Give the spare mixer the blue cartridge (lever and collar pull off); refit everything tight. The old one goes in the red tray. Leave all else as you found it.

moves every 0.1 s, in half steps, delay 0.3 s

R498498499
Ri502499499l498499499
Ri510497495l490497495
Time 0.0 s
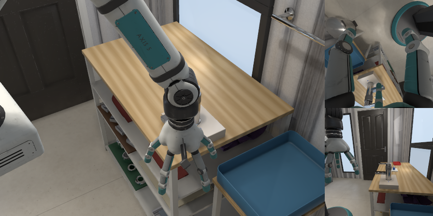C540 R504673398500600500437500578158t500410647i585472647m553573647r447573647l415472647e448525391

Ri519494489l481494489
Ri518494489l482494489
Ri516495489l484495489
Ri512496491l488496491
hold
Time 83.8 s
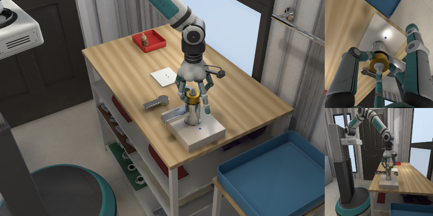C540 R518692493500600500401500486045t500470645i594470644m519526647r482525647l411471645e442561499

R497498501500408500500t500496501i513496491m502503501r496504500l483494490
R497498501500400500500t500498501i511496492r499501501
R497498501500396500500i509497493l490497492
R497498501500396500500
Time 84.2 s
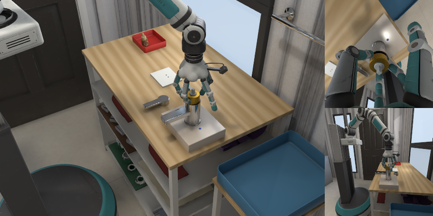C540 R518692493500600500416500446057t500464646i601467638m522529646r479530646l401468640e442561499

R497498501500396500500i503499497
R497498501500398500500l496499496
R497498501500398500500
R497498501500396500500i503499498
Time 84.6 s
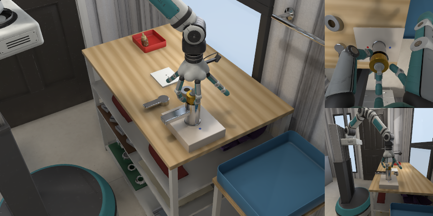C540 R518692493500600500478500402058t500463646i612464630m522530647r478530647l391465633e442561499

R496498499500396500500l498499498
R496496499500398500500i502500498
R498496499500398500500i501500499
R500498500500396500500l496499496
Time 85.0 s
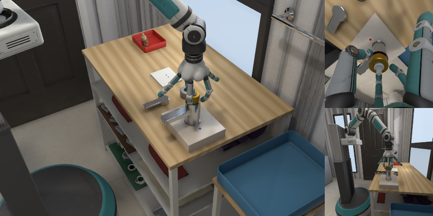C540 R518692493500600500553500415058t500463646i611464630m522530647r478530647l390465632e442561499

R497498501500396500500
R497498501500398500500
R497498501500398500500
R497498501500396500500
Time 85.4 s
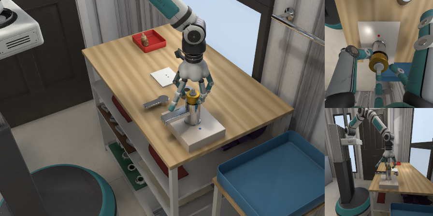C540 R518692493500600500597500478058t500463646i613463629m522530647r478530647l390464632e442561499

R497498501500396500500
R497496501500398500500
R497496501500398500500
R497498501500396500500
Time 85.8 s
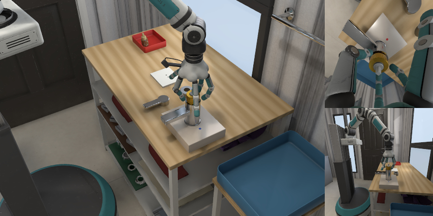C540 R518692493500600500585500553058t500463646i613463629m522530647r478530647l390465632e442561499

R497498501500396500500
R497498501500398500500
R497498501499398497500
R497498501501396498500
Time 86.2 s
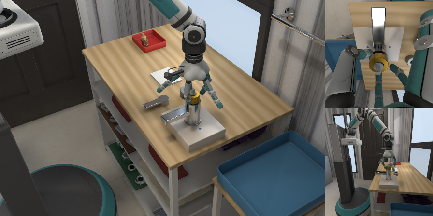C540 R518692493500600500523500597058t500463646i613463629m522530647r478530647l390465632e442561499

R498496499500396500500
R498496499498398499500
R497498501498402499500t500501500m499498500r501498500l497499497
R497498501500420500500t500505500m497496500r503496500
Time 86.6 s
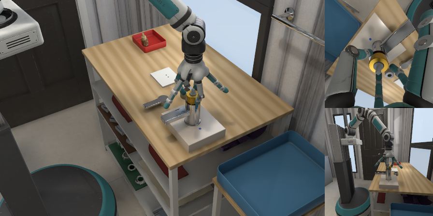C540 R518692493500600500448500585058t500463646i613463629m522530647r478530647l390465632e442561499

R497498501500446500500t500508500m497496500r503496500
R497498501500472500500t500505500m497496500r503496500
Rt500505500m497496500r503496500
Rm497496500r503496500
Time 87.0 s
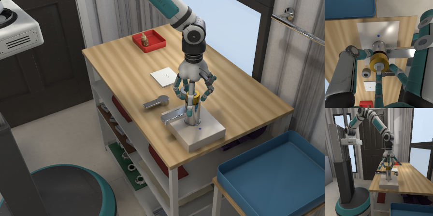C540 R518692493500600500407500536052t500466647i613463629m520528647r480528647l390465632e442561499

R497498501500504500500t500513494i497501503m493491495r507491495l499499499
R497498501500524500500t500524487i495502505m487482489r513482489l502500501
R497498501500548500500t500527484i494502505m485480487r514481487l505501504
R496496499500574500500t500524486i494502505m487482489r512483489l506502505
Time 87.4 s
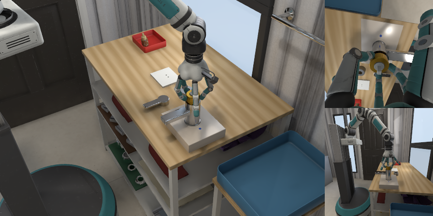C540 R518692493500600500404500529044t500470647i613463629m518525647r482524647l390465632e442561499

R496496499501594498500t500523487i494502505r511483490l506502505
R496496499500602500500i494502505l506502505
R496496499500602500500i494502504l506502504
R497496501500602500500i494502504r512483490
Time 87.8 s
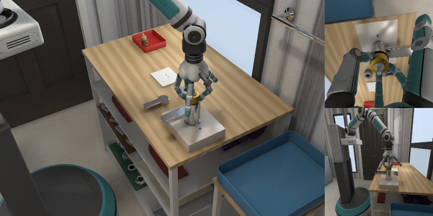C540 R518692493500600500425500566041t500472646i606466635m518524646r484523646l395466636e442561499

R497496501500602500500i494502504
R496496502500604500500i494502504l504501502
R496496502500604500500l505502503
R496496502500602500500
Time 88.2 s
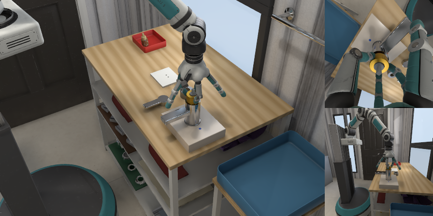C540 R518692493500600500492500600041t500472646i599468640m517524646r484523646l402468641e442561499

R496496502500602500500l504502502
R496496502500602500500
R496496502501604498500
R498496503501604498500l503501501
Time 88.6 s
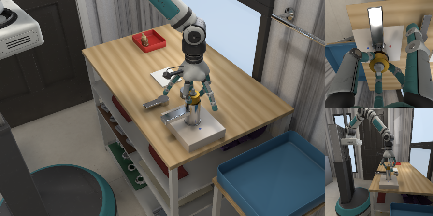C540 R518692493500600500565500576041t500472646i594470643m517524646r483523646l406469643e442561499

R499496502500602500500
R499496502500602500500
R499496502500604500500
R499496502501604498500
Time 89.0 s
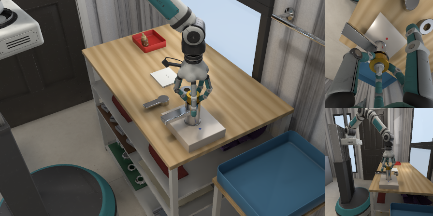C540 R518692493500600500600500509041t500472646i594470643m517524646r483523646l410471645e442561499

R499496502501602498500
R499496502500602500500
R499496502500604500500
R499496502501604498500
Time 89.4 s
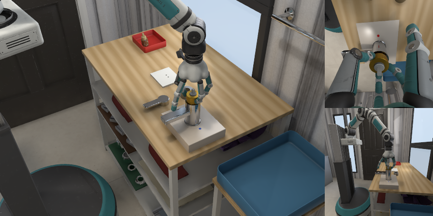C540 R517692493500600500577500436041t500472646i594470643m517524646r483523646l411471645e442561499

R499496502501602498500
R500496500500602500500
R500496500500602500500
R500496500498604499500
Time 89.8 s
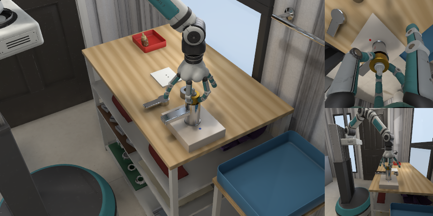C540 R517693493500600500510500401041t500472646i594470643m517524646r483523646l411471645e442561499

R500496500498604499500
R498496499501602498500
R498496499501600498500
R498496499500584500500
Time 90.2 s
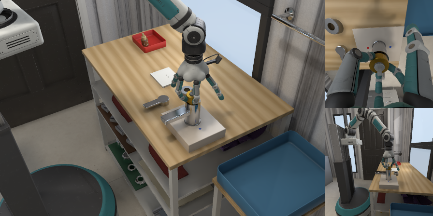C540 R518693493500600500437499422041t500472646i594470643m517524646r483523646l411471645e442561499

R498496499500560500500
R497496501500532500500
R497496501500512500500
hold
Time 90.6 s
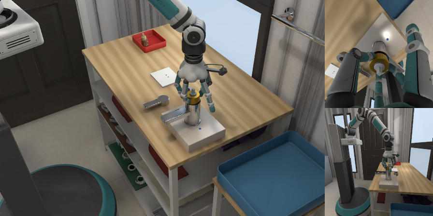C540 R518693493500600500403500478041t500472646i594470643m517524646r483523646l411471645e442561499

hold
Rt500518491m491485492r510487492
R498496499498498499500t500506498m497495498r503495498
Rt500499500m500501500r499500500
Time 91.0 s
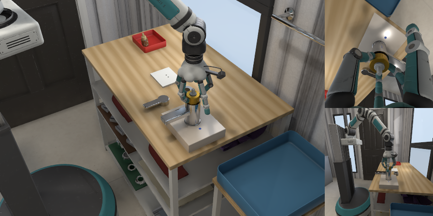C540 R518693493500600500401500487041t500472646i594470643m517524646r484523646l411471645e442561499

hold
Rm501500500r500501500
R497496501500496500500t500500499m501500500
R497496501500476500500t500497500m502502500r499502500
R497498501500452500500t500493500i506498496m504504500r497505500l492497496
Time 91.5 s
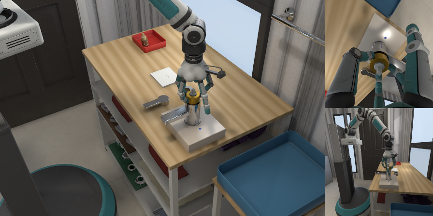C540 R518692493500600499401500486045t500470646i594470643m518526647r482525647l411471645e442561499

R496498499500426500500i510496493r496506500l487496492
R496498499500406500500i514495490m502502500r497504500l487496492
R497498501500398500500i511496492r499501500l487496491
R497498501500398500500i509497493
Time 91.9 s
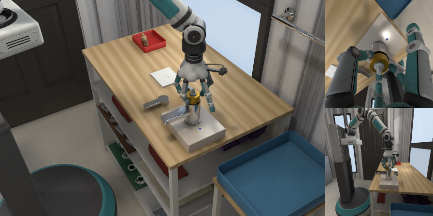C540 R518692493500600499411500454055t500464646i598468641m521529647r479529647l405469642e442561499

R497498501500398500500t500500501l493497495
R497498501500398500500i504499497l494498495
R498496499500396500500
R498496499500396500500
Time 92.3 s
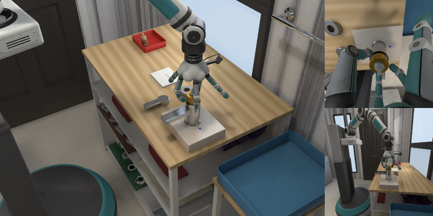C540 R518692493500600500469500405058t500463646i610464632m522530647r478530647l392465633e442561499

R497498501500398500500i501500499
R497498501500398500500
R497498501500396500500
R497498501500396500500i502499498
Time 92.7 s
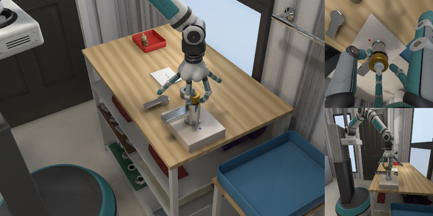C540 R518692493500600500545500410058t500463647i612464630m522530647r478530647l388464630e442561499

R497498501500398500500
R497498501500398500500
R497496501500396500500i500500499
R497496501500396500500
